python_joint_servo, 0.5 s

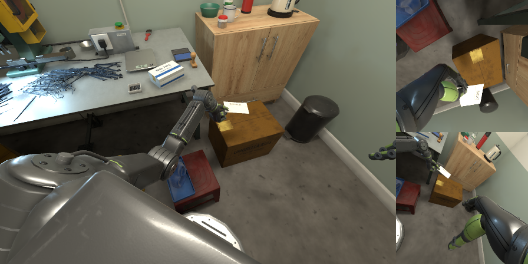R joints 100 84 -73 138 -88 76 -147, 344 -252 924, 0 1 -100, 91 41 0, 96, tips 15 -12 123, 21 106 124, 4 106 125, -13 107 122, -28 104 102. L joints 32 4 -2 70 21 -71 151, 659 173 640, 83 -46 -30, 26 -15 95, 0, tips 14 -44 123, 24 -52 125, 6 -53 125, -10 -42 56, -22 -42 51. Torso joints 254. Camera 86 33 1215, 53 28 -80, 46 -89 0
right.servo_j([1.746, 1.467, -1.269, 2.410, -1.535, 1.319, -2.569])
right.gripper.move(0.096)
right.move_thumb(0.015, -0.012, 0.123)
right.move_index(0.021, 0.106, 0.124)
right.move_middle(0.004, 0.106, 0.125)
right.move_ring(-0.013, 0.107, 0.122)
right.move_little(-0.028, 0.104, 0.102)
left.servo_j([0.562, 0.066, -0.042, 1.226, 0.375, -1.234, 2.632])
left.gripper.move(0.000)
left.move_thumb(0.014, -0.044, 0.123)
left.move_index(0.024, -0.052, 0.125)
left.move_middle(0.006, -0.053, 0.125)
left.move_ring(-0.010, -0.042, 0.056)
left.move_little(-0.022, -0.042, 0.051)
torso.move(0.254)

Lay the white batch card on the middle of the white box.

right.servo_j([1.747, 1.475, -1.294, 2.421, -1.553, 1.301, -2.566])
left.servo_j([0.556, 0.066, -0.043, 1.216, 0.378, -1.219, 2.628])
left.move_thumb(0.023, -0.077, 0.105)
left.move_index(0.019, -0.032, 0.116)
left.move_middle(0.004, -0.033, 0.112)
left.move_ring(-0.011, -0.043, 0.056)
torso.move(0.272)
